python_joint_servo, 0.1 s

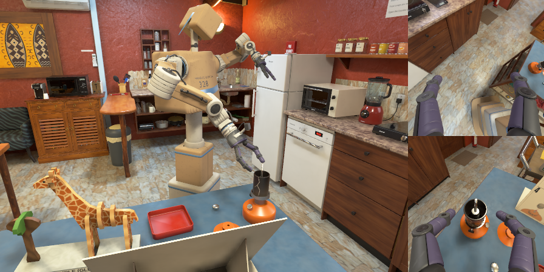R joints 84 63 -114 117 -29 -57 -137, 477 -393 219, 73 -18 -66, -24 -97 0, 78, tips 0 -48 146, 0 47 146. L joints 129 77 -80 144 -84 10 -109, 363 329 473, 65 -20 -73, -10 -98 18, 126, tips 0 75 146, 0 -74 147. Torso joints 684. Base. Camera 679 -1240 614, -42 85 -32, 90 44 0
right.servo_j([1.462, 1.103, -1.982, 2.047, -0.514, -0.989, -2.398])
right.gripper.move(0.078)
right.move_thumb(0.000, -0.048, 0.146)
right.move_index(0.000, 0.047, 0.146)
left.servo_j([2.252, 1.346, -1.403, 2.519, -1.460, 0.170, -1.902])
left.gripper.move(0.126)
left.move_thumb(0.000, 0.075, 0.146)
left.move_index(0.000, -0.074, 0.147)
torso.move(0.684)
base.move(0.000, 0.000, 0.000)

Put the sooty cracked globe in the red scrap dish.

right.servo_j([1.454, 1.099, -1.990, 2.035, -0.484, -0.987, -2.419])
